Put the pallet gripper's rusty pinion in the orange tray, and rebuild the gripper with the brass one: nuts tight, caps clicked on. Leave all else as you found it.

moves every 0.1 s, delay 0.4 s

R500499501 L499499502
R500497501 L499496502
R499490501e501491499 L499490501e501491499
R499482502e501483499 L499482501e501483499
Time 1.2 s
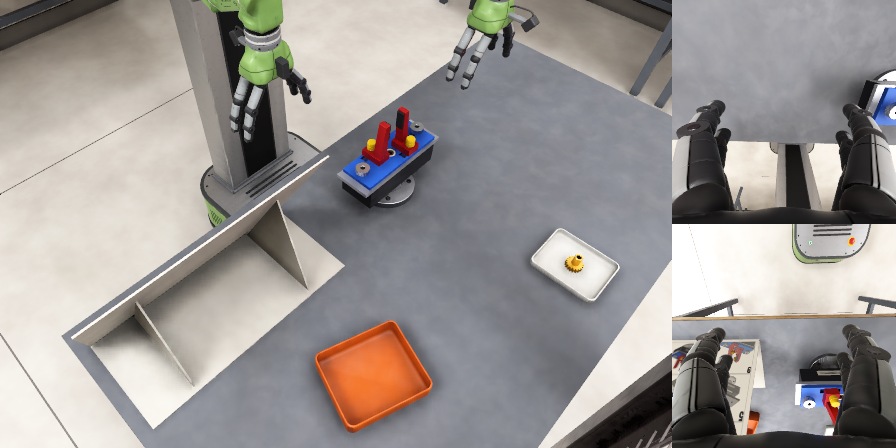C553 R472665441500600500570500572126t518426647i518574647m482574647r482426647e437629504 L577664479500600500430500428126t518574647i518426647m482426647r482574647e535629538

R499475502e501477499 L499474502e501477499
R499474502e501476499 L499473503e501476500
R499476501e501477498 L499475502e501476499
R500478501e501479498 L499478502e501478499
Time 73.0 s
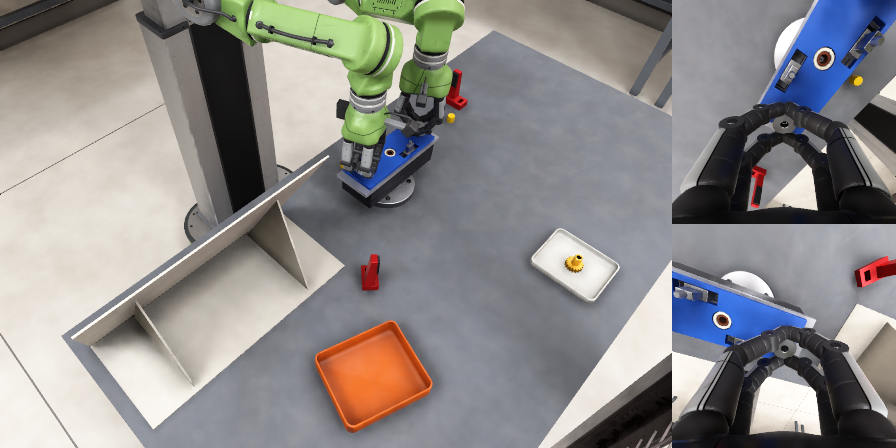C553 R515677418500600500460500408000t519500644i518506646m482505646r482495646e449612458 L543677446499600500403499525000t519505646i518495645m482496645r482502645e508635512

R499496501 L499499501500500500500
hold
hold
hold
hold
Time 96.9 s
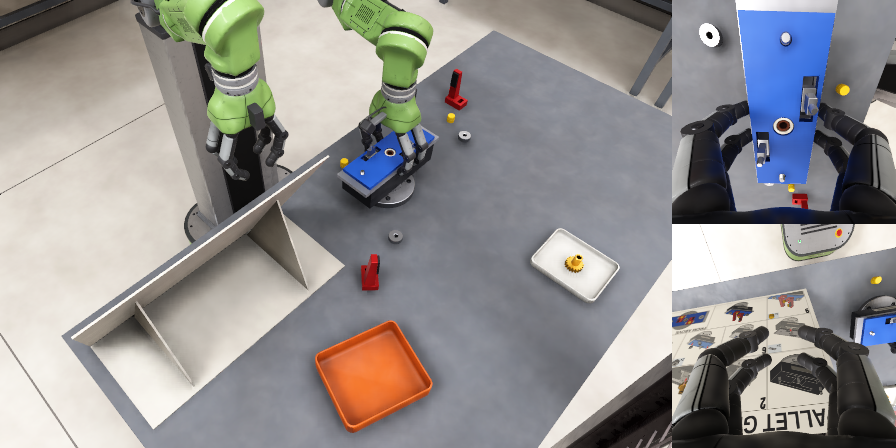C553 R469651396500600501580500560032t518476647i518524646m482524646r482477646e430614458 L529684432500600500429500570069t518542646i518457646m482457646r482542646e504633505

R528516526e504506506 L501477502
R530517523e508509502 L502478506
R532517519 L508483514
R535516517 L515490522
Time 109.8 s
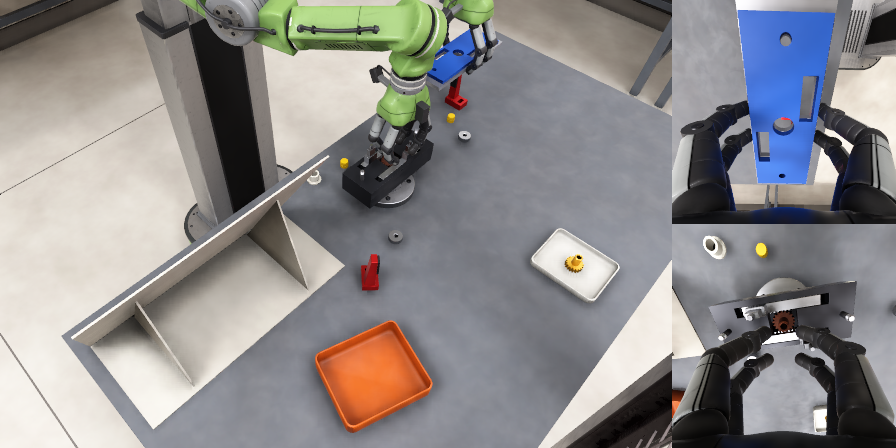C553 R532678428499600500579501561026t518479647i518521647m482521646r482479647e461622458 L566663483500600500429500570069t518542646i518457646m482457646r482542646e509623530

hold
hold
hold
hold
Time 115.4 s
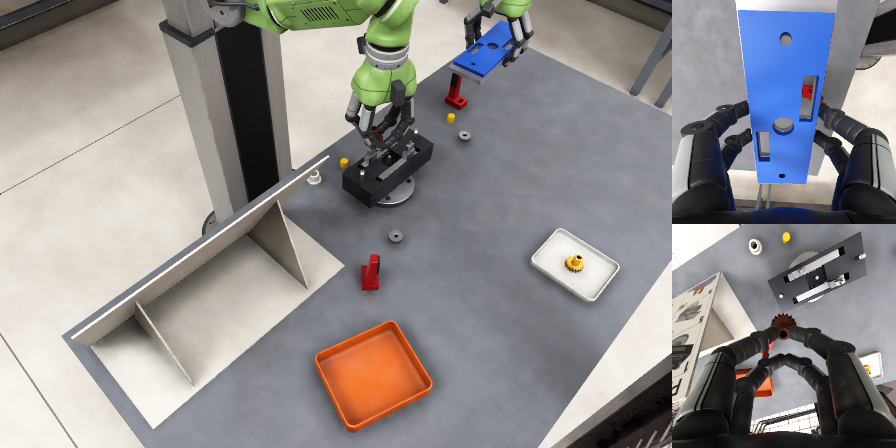C553 R525649408500600500592500539007t518488646i518511646m482506645r482496646e462610452 L588663490500600500423500563069t518542646i518457646m482457646r482542646e525623530

B549526540
B545524536
B539520531
B531516525
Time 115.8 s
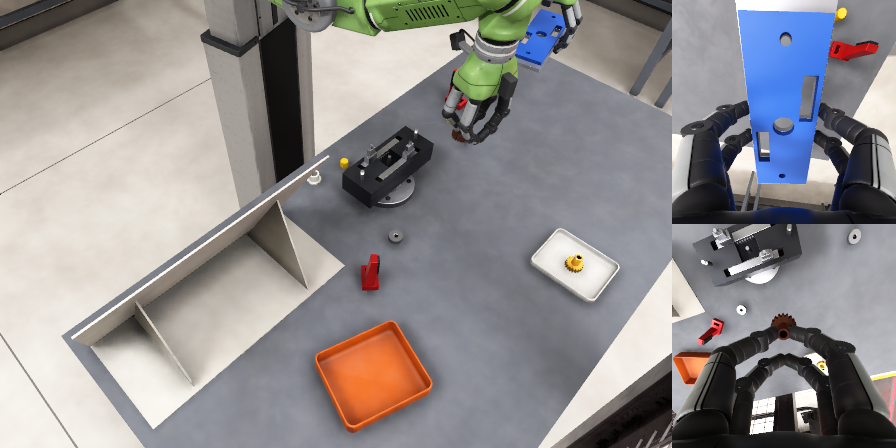C553 R563649413500600500587500550007t518488646i518511646m482506645r482496646e495610449 L616663502500600500415500553069t518542646i518457646m482457646r482542646e547623534

B524512519
B514508511
B506503505
hold
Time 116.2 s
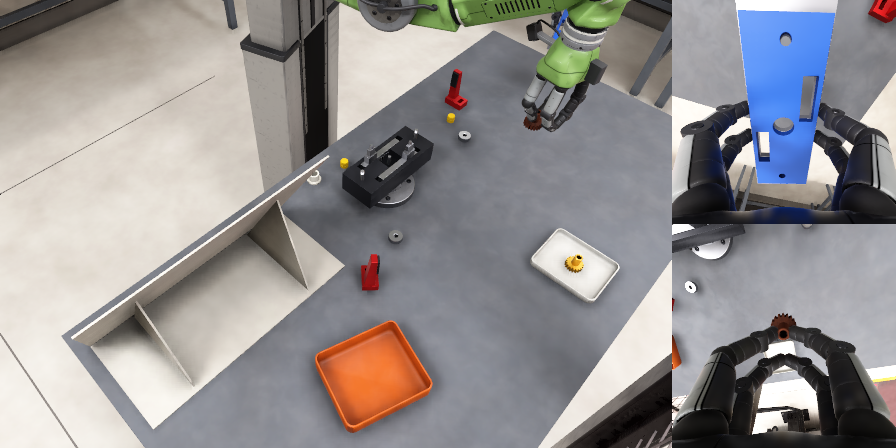C553 R595649420500600500581500559007t518488646i518511646m482506645r482496646e523610450 L638663515499600500410500544069t518542646i518457646m482457646r482542646e566623540

hold
hold
hold
hold
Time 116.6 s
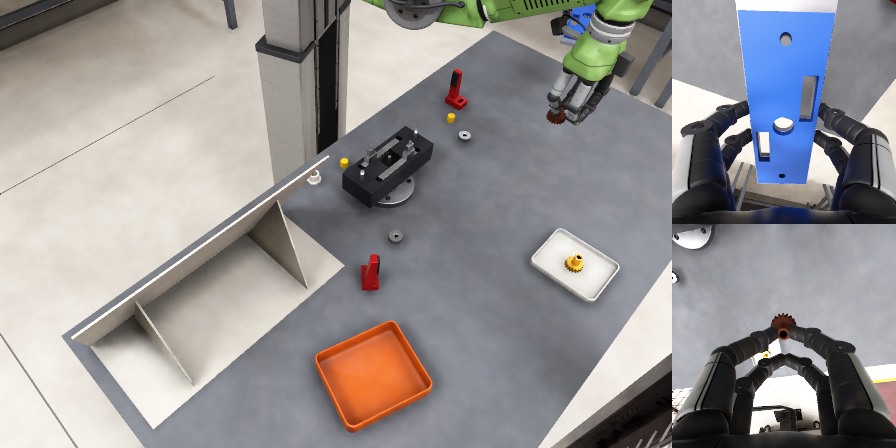C553 R603649423500600500579500561007t518488646i518511646m482506645r482496646e533610451 L644663519500600500409500541069t518542646i518457646m482457646r482542646e573623543

hold
hold
hold
hold
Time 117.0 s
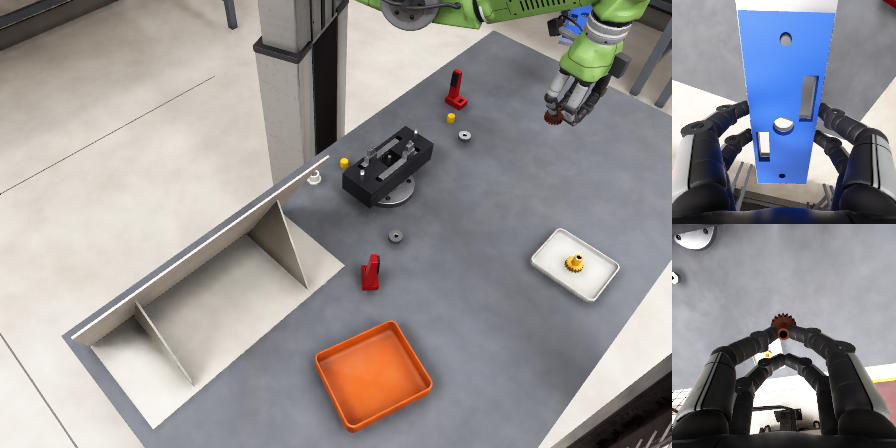C553 R602649423500600500579500561007t518488646i518511646m482506645r482496646e534610450 L643663518500600500409500541069t518542646i518457646m482457646r482542646e573623542

R491499492
R485500483
R477503473
R470505466
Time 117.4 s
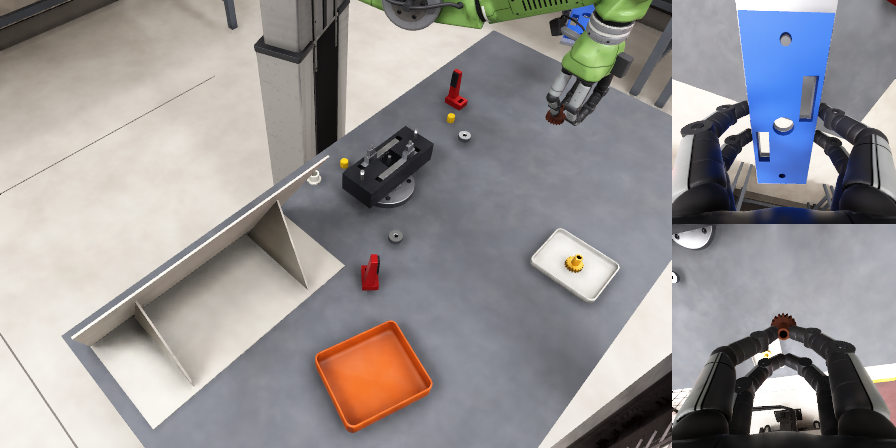C553 R602649423500600500579500561007t518488646i518511646m482506645r482496646e534610450 L643663519500600500409500541069t518542646i518457646m482457646r482542646e573623542

R465506462
R464506460
R464507459
R464507459
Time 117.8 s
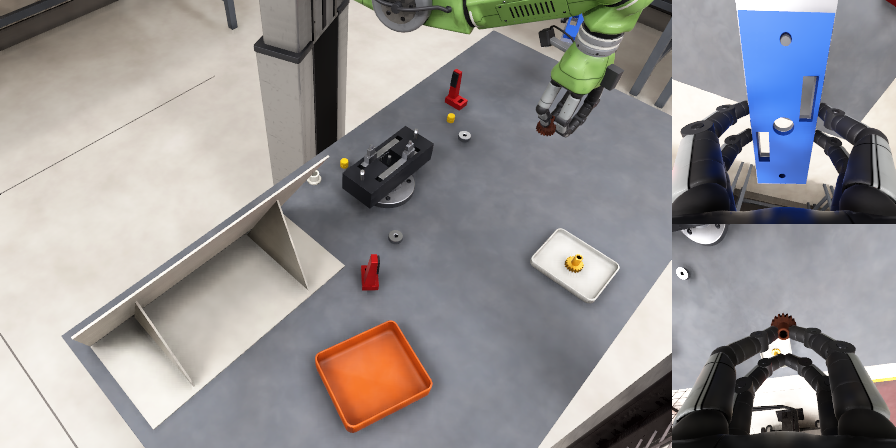C553 R595650414500600500579500561007t518488646i518511646m482506645r482496646e531610449 L643663519500600500409500541069t518542646i518457646m482457646r482542646e573623542

R464507459
R464507459
R464507460
R464506460
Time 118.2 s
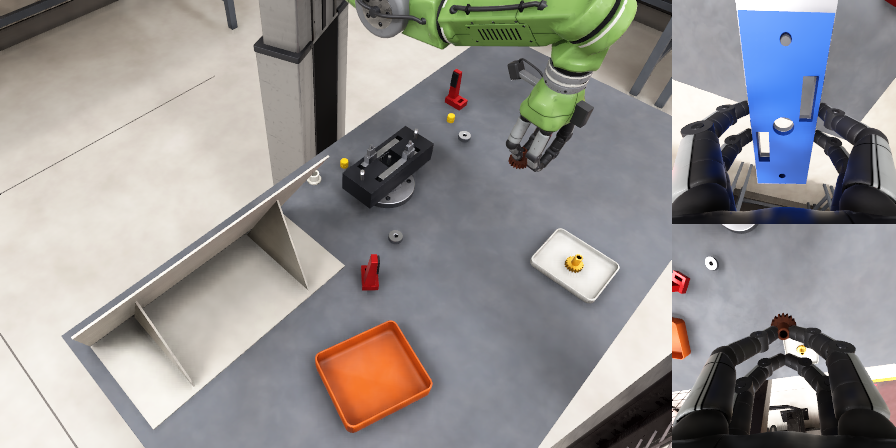C553 R580653397501600501579499561007t518488646i518511646m482506645r482496646e525611447 L643663519500600500409500541069t518542646i518457646m482457646r482542646e573623542

R464506459
R464506459
R464506460
R464506460
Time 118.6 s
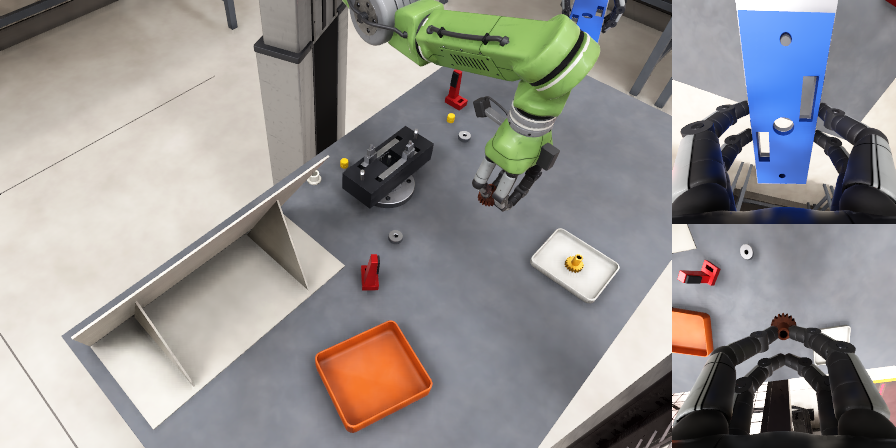C553 R565656380501600501579499561007t518488646i518511646m482506645r482496646e522612442 L643663518500600500409500541069t518542646i518457646m482457646r482542646e573623542

R464507459
R465506459
R465506460
R465506460
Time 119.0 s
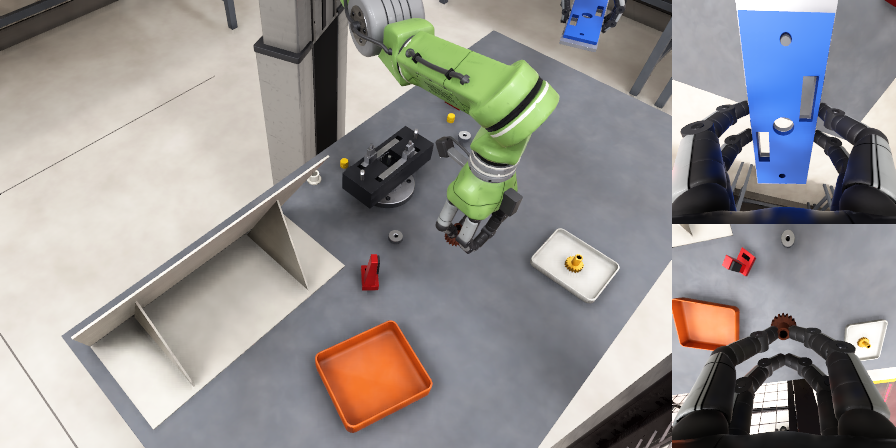C553 R550659362501600501579499561007t518488646i518511646m482506645r482496646e520612433 L643663518500600500409500541069t518542646i518457646m482457646r482542646e573623542

R465506461
R467505462
R472504468
R478502475
